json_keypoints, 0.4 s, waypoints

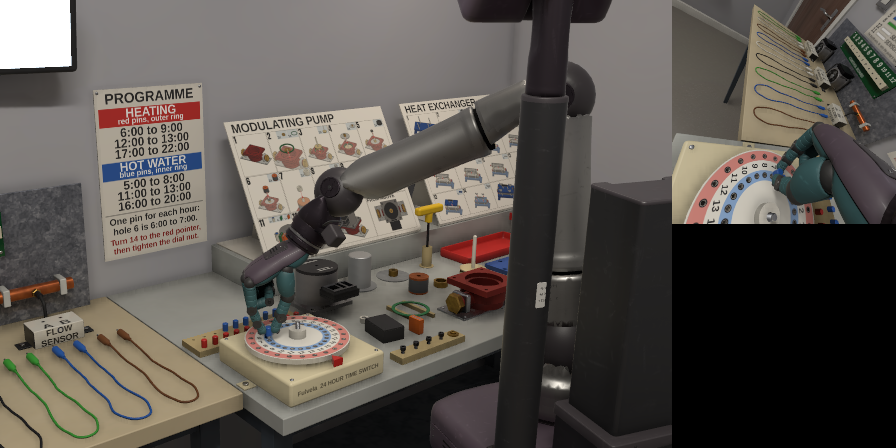R 292 379 78, 0 -1 -100, 17 99 -1, 0, tips 15 37 124, 16 57 126, 7 45 63, -10 43 56, -22 42 51. Base. Camera -823 703 585, 89 -35 -28, -36 -93 1
{"arm": {"points": [292.3, 379.8, 197.8, 290.7, 369.3, 77.9, 294.1, 389.1, 77.8], "thumb": [15.1, 37.3, 124.4], "index": [15.9, 57.0, 125.6], "middle": [6.6, 44.7, 63.0], "ring": [-10.1, 43.3, 55.6], "little": [-22.1, 42.1, 50.9]}, "base": [0.0, 0.0, 0.000]}

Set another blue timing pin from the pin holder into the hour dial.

{"arm": {"points": [293.2, 379.4, 193.9, 291.7, 368.9, 73.9, 295.0, 388.7, 73.8], "thumb": [16.8, 49.3, 120.4], "index": [17.9, 45.6, 121.4], "middle": [6.6, 44.7, 62.8], "ring": [-10.2, 43.5, 55.3], "little": [-21.3, 41.1, 50.8]}, "base": [-0.3, 0.2, 0.000]}
